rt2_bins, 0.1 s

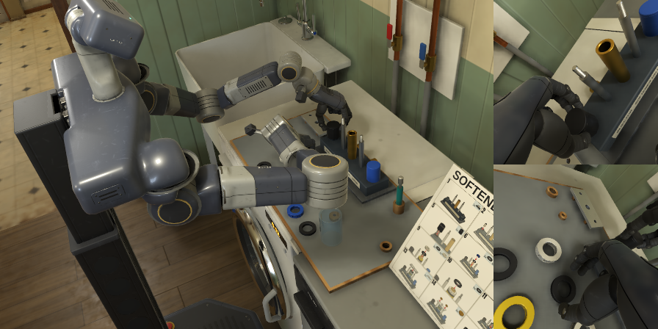R 471 78 897, 0 0 -100, 77 64 0, 51, tips 15 14 125, 24 80 125, 6 80 125, -10 40 66, -21 39 59. L 614 111 955, 0 1 -100, -90 44 1, 34, tips 16 -22 124, 24 -70 126, 6 -72 126, -10 -40 62, -21 -39 56. Base. Camera 44 -940 1839, 20 74 -64, 92 -37 -15

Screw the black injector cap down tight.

0 128 128 128 128 128 128 118 128 128 128 128 128 128 128 128 128 128 128 128 128 128 128 128 128 128 129 128 87 204 129 132 129 129 125 129 128 125 129 128 128 128 128 128 128 128 128 128
